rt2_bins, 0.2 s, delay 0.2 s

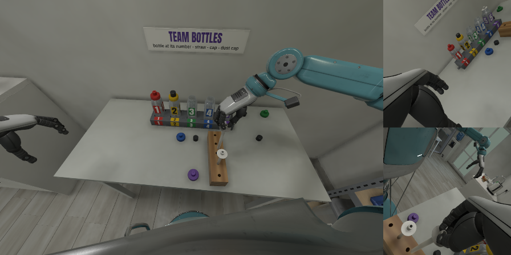R 384 -182 277, 1 0 -100, 0 100 0, 6, tips 15 35 124, 21 56 125, 4 56 125. L 397 373 293, 0 0 -100, -90 43 0, 85, tips 15 3 124, 21 -97 125, 4 -97 125. Base. Camera 127 -13 621, 61 -11 -78, -18 -98 0

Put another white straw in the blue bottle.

0 128 128 128 128 128 128 255 128 128 128 128 128 128 128 128 128 128 128 128 128 128 128 31 128 128 128 128 128 128 128 128 128 128 128 128
